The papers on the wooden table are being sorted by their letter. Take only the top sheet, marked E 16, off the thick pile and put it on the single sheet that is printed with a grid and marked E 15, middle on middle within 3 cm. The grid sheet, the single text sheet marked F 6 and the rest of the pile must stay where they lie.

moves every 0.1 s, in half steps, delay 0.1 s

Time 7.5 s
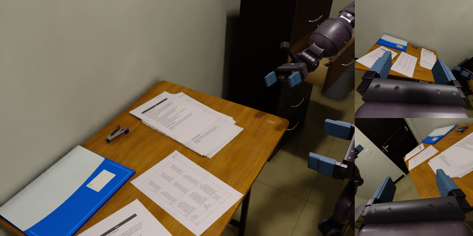C537 R587682542426507433441540570094e686632608 L572630403416506554552486584094e645678316

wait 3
R497500500498500501500
R496498501498498504500
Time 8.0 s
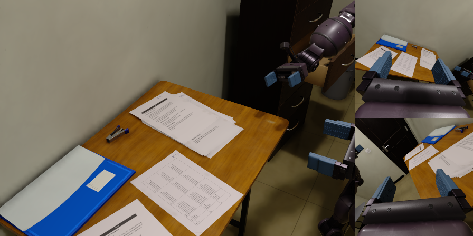C537 R587682542426507433441540570094e686632608 L572630403416506554552486584094e645678316

R494498502e500512503
R494498502498498504500e500518503
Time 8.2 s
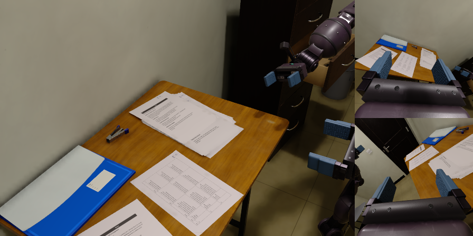C537 R587681542427505432439540569094e686633609 L572630403416506554552486584094e645678316

R491498502498496507500e497522505
R488500502498494507500e492524506
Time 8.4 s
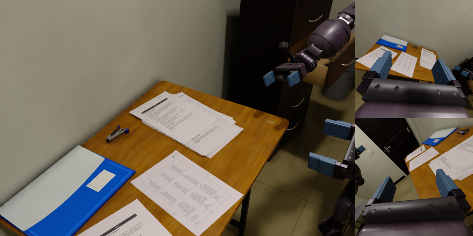C537 R586681543427503432438539568094e686635609 L572630403416506554552486584094e645678316

R488500502496494508500e492528506
R488498502496494508500e492530506
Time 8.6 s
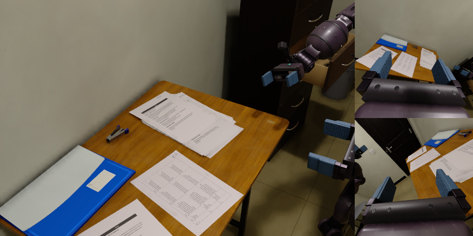C537 R584681543429501430436538566094e685637610 L572631403416506554552486584094e645678316

R487498500496494508500e489532506
R484498500496492511500e488534507
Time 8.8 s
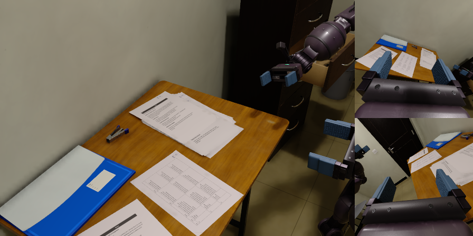C537 R583681543430498428433537564094e684640610 L572630403416506554552486584094e645678316

R483500498496492511500e485538507
R482500500496490511500e486540509
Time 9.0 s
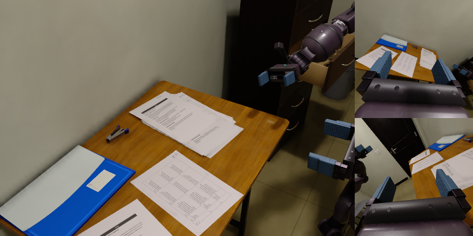C537 R582681543433494426430535562094e683644611 L572631403416506554552485584094e645678316

R482500500496490511500e482542507
R480502498499488511500e479544506
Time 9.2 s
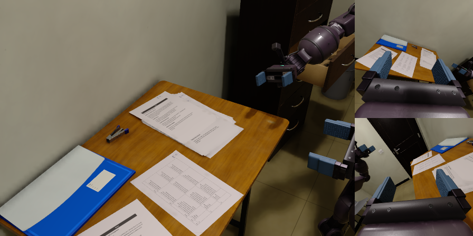C537 R580681543436490424426533559094e681648612 L572630403416506554552486584094e645678316

R481504495499488511500e478546505
R481504495499486511500e475546505
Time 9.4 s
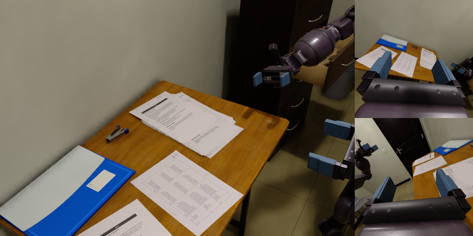C537 R577681542439487421422530555094e679653613 L572631403416506554552486584094e645678316

R478506495500486510500e471546503
R475510492500486510500e464548501
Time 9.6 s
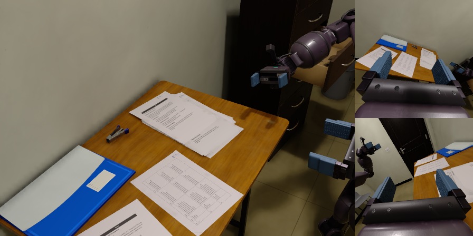C537 R576682542444484419418527551094e677658613 L573630403416506554552486584094e646678316

R474510490500484510500e464550501
R474508490503484510500e460548499
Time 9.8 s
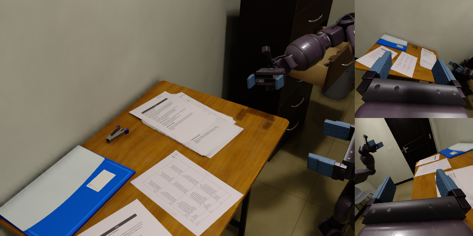C537 R573683541449483416415524547094e673663613 L572631403416506554552485584094e645678316

R473512489506484508500e456544497
R470516486508482506500e452540498
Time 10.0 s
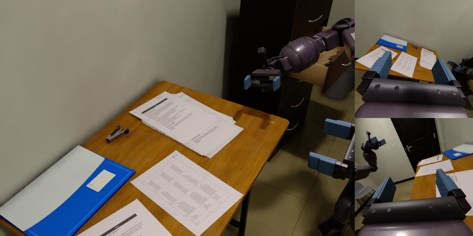C537 R570684540455482413411520542094e669668613 L572630403416506554552486584094e646678316

R467516485509482508500e451544494
R465516485511484507500e450540492
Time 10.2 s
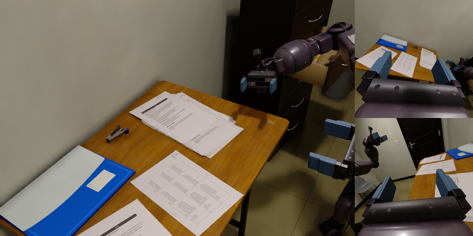C537 R567686538461484409408517536094e664672613 L572631403416506554552485584094e645678316

R465514485511484507500e450536492
R463518484514484504500e444536489
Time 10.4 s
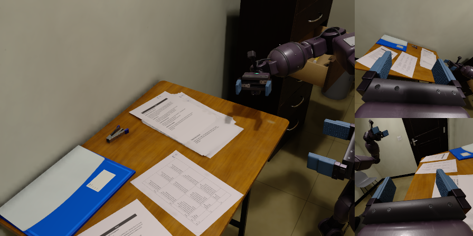C537 R563687537467486407406513531094e659677612 L572630403416506554552486584094e645678316

R456522484515484503500e443534487
R456518484518486503500e442528486
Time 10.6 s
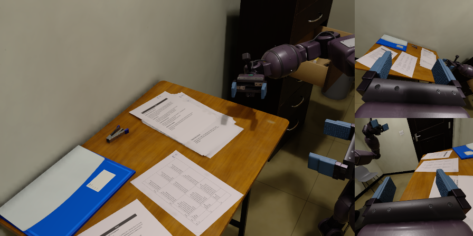C537 R559689535473491404404510526094e653681611 L572631403416506554552485584094e645678316

R457516486520488502500e442522486
R452518485521490501500e440518484
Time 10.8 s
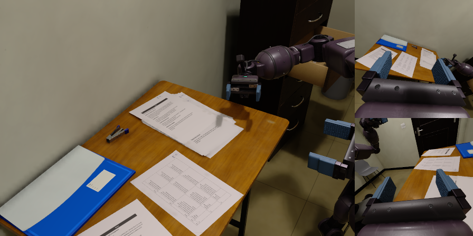C537 R554691533478497402403508522094e647684610 L573630403416506554552486584094e645678316

R449520488523490499500e439516483
R450516489523492499500e441512481
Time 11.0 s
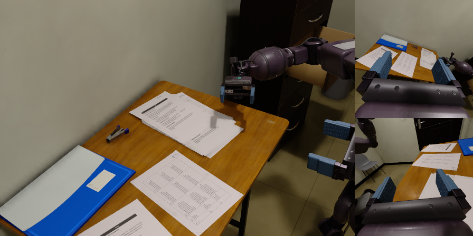C537 R549693532482504402402506518094e641686608 L572631403416506554552485584094e645678316

R447514492524494498500e439508480
R444514492526498497500e441506479
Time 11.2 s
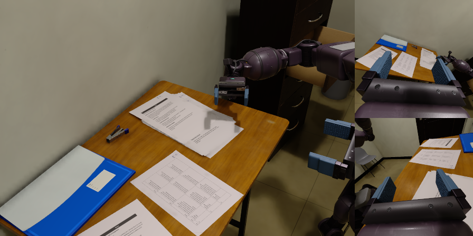C537 R544694531485512402401505516094e634688606 L572630403416506554552486584094e645678316

R442512496527500496500e444502479
R442510499526502494500e444498479
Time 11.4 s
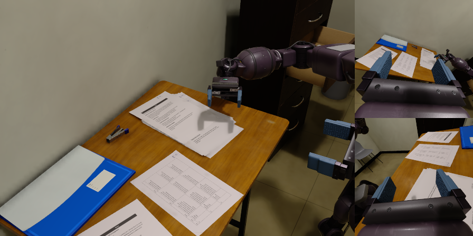C537 R538696530486522403401505515094e628688604 L572630403416506554552486584094e645678316

R442506501526504494500e447494479
R441504504526506494500e449492479
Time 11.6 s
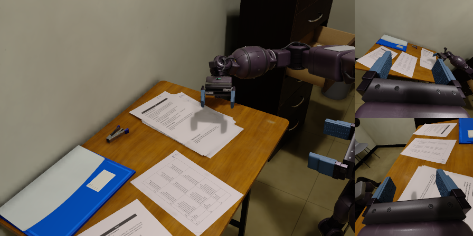C537 R531697530486531406402506517094e622688601 L572630403416506554552486584094e645678316

R444502507528508493500e449490479
R445506509528510490500e452488480
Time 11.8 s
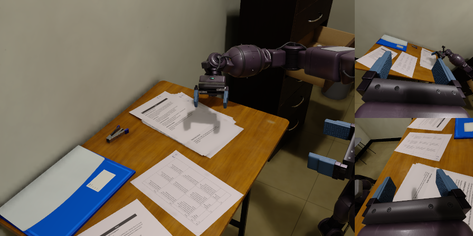C537 R525697531485540410402506519094e616688599 L572630403416506554552486584094e645678316

R445508512528512490500e455488477
R447502515526514491500e458486477
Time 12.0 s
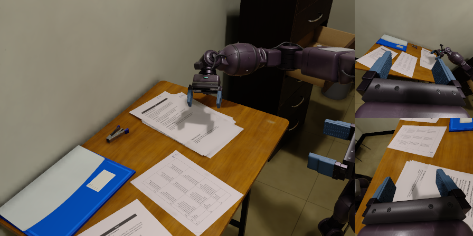C537 R519698532483550415403508524094e611687597 L572631403416506554552485584094e645678316

R451498517525516493500e461484480
R451500519524518491500e462482482
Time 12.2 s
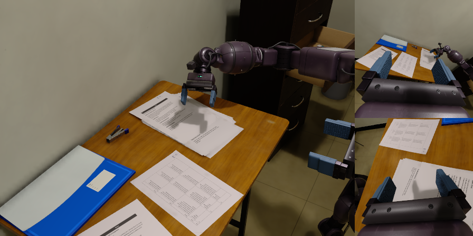C537 R514697533481558421405509530094e606685594 L573630403416506554552486584094e645678316

R451496519524518491500e465482482
R455488521522518492500e466480481
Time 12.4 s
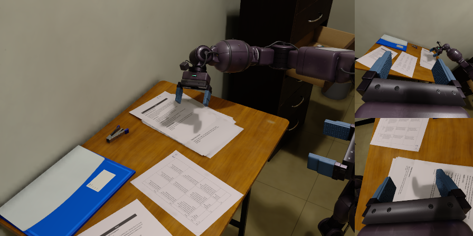C537 R509698535478565428407509536094e602683592 L572631403416506554552485584094e645678316

R459486523521520494500e470480483
R461488525519520495500e475482485
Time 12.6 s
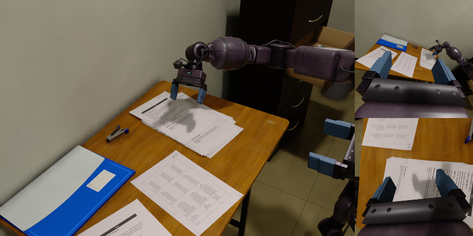C537 R504696538476571434410509543094e599681590 L572630403416506554552486584094e645678316

R465486524517520496500e476482486
R469484523517518496500e479482487
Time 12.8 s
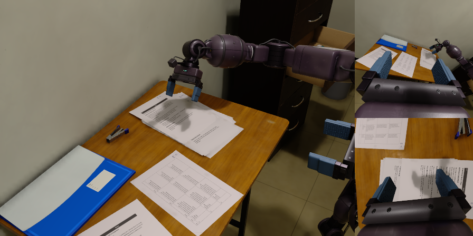C537 R500695540472576441414507550094e596679589 L572631403416506554552486584094e645678316

R472482523515518496500e480482488
R474484522513516497500e481484490
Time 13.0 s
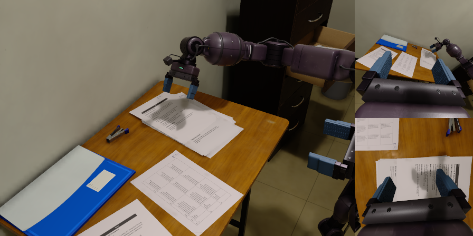C537 R497693543470580448417506556094e594678587 L572630403416506554552486584094e645678316

R475486520512516498500e484486490
R478484518510514500500
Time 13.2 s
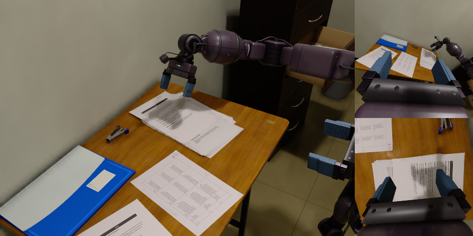C537 R494692545468582453421504561094e592676586 L572631403416506554552485584094e645678316

R486482517509512498500
R489488515509512498500
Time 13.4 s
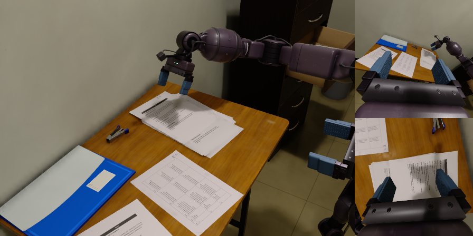C537 R492690547466584458424502565094e590674585 L573630403416506554552486584094e645678316

R488492510506510498500
R492492509504506499500
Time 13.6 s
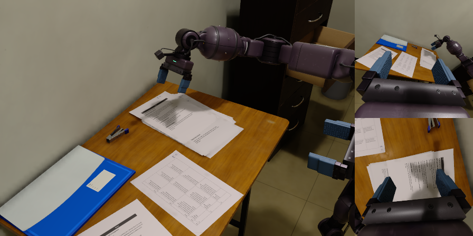C537 R491689548465586462427501568094e589673584 L572631403416506554552485584094e645678316

R495494507503504500500
R498498504
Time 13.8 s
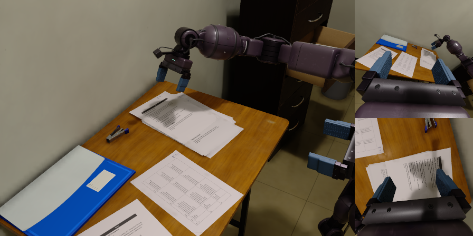C537 R490688549465586463428500570094e588672584 L572630403416506554552486584094e645678316

R498500501
hold
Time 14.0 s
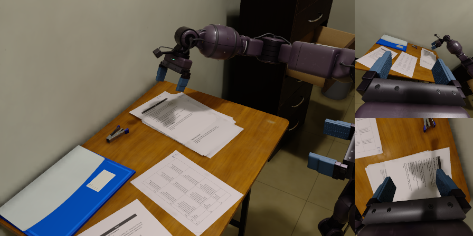C537 R490688550465586464429500570094e588672584 L572631403416506554552486584094e645678316

hold
hold
R498530501500500500466
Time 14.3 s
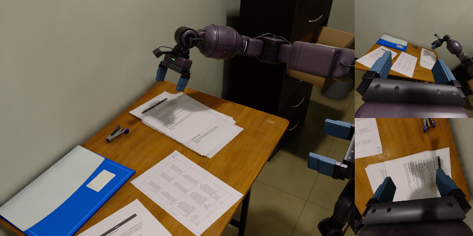C537 R490688550465586464429500570094e588672584 L572630403416506554552486584094e645678316

R500562503500498500500
R499590506
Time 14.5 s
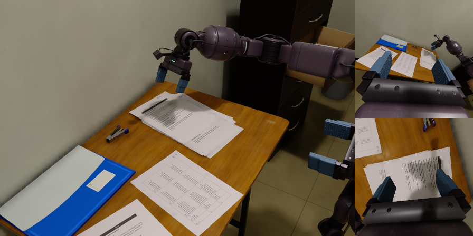C537 R490692550465586464429500570094e589672584 L573630403416506554552486584094e645678316

R501596507500496500500
R502594506e511546494
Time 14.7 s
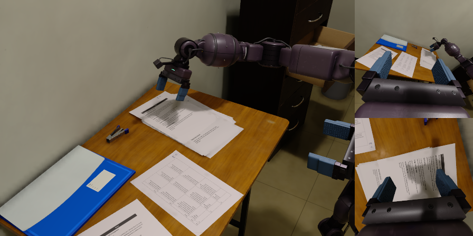C537 R490701550465586463428500569091e590676584 L572631403416506554552486584094e645678316

R501584504500498500500e509544492
R500566503
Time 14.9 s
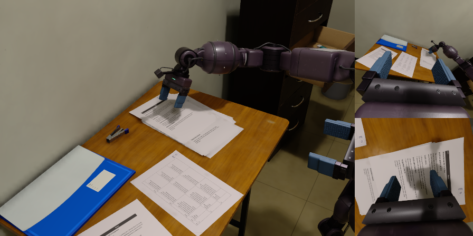C537 R490711551466586463427500568062e591681584 L572630403416506554552486584094e646678316

R500550503
R500532500
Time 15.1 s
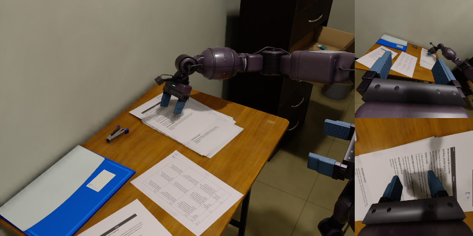C537 R490718551466586463427500568060e591685583 L572631403416506554552485584094e645678316

R502524499
R500520500
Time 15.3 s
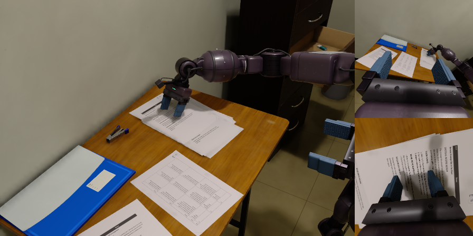C537 R490720551466586463427500568060e592686582 L572630403416506554552486584094e645678316

R500516500
R500508500
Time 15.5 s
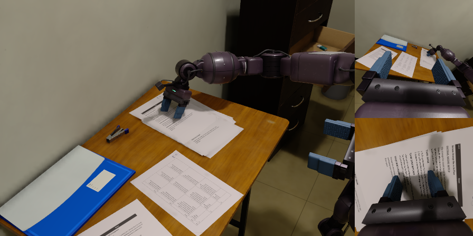C537 R490723551466586463427500568060e592687582 L572631403416506554552486584094e645678316

hold
hold
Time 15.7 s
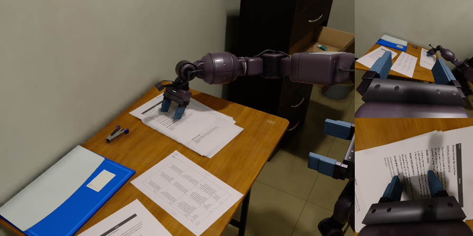C537 R490723551466586463427500568060e592687582 L572630403416506554552486584094e645678316

hold
R500502500500498500490
R500502500500498500490
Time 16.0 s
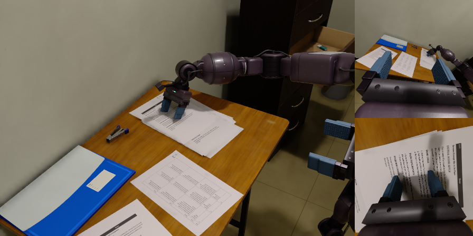C537 R490723551466586463427500568060e592687582 L572631403416506554552486584094e645678316

R500502500500500500490
R500502500500502500490
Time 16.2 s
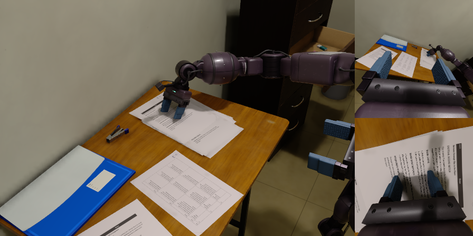C537 R490723551466586463426500567052e592687582 L572631403416506554552486584094e645678316

R500502500500500500490
R500502500500500500490
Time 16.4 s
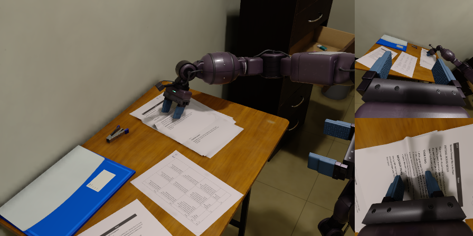C537 R490723551466586463427500568050e592687582 L572630403416506554552486584094e645678316

R500502500500500500490
hold
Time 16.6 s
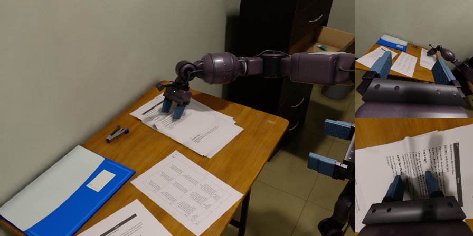C537 R490723551466586463426500568046e592687582 L572630403416506554552486584094e645678316

R500502500500500500490
R500502500500500500490
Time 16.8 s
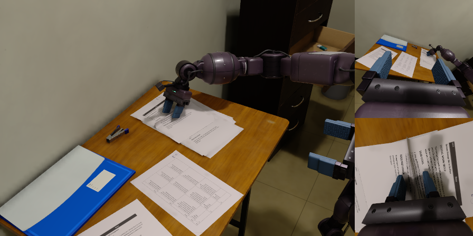C537 R490723551466586463426500568035e592687582 L572630403416506554552486584094e645678316

R498502501500500500490
R498502501500500500490
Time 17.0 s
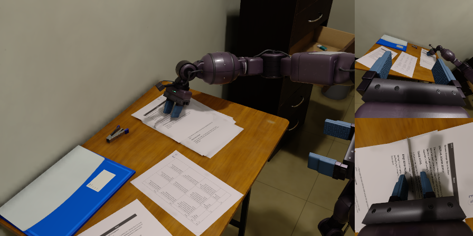C537 R490723551466586463426500568031e592687582 L572630403416506554552486584094e645678316

R499504498500500500490
hold
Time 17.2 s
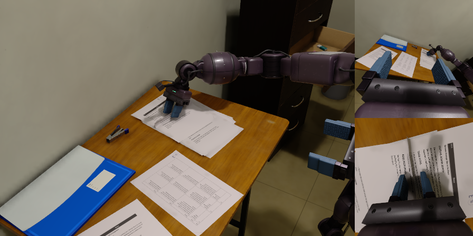C537 R490723551466586463426500568029e592687582 L572630403416506554552486584094e645678316

R500502500500500500490
R500502500500500500490
R500502500500500500490
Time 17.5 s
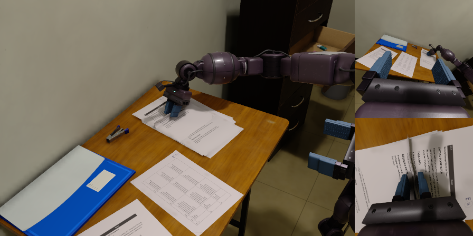C537 R490723551465586463426500568022e592687582 L572630403416506554552486584094e645678316

hold
hold
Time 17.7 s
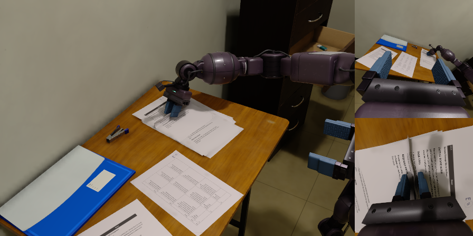C537 R490723551465586463426500568017e592687582 L572630403416506554552486584094e645678316

R500502500500500500494
R500502500500500500494
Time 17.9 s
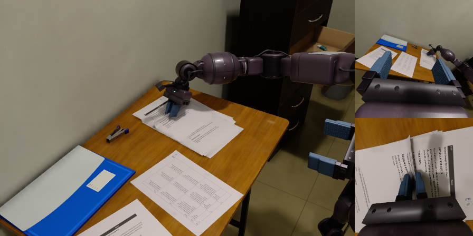C537 R490723551465586463426500568006e592687582 L572630403416506554552486584094e645678316

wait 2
R500502500499500498495
hold
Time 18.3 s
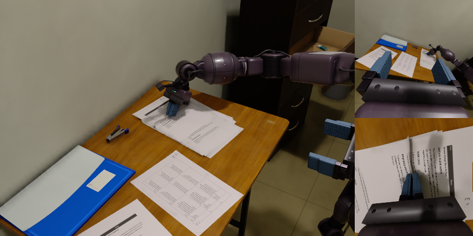C537 R490723551465586463426499568002e592687582 L572630403416506554552486584094e645678316

R499502498500500500500
hold
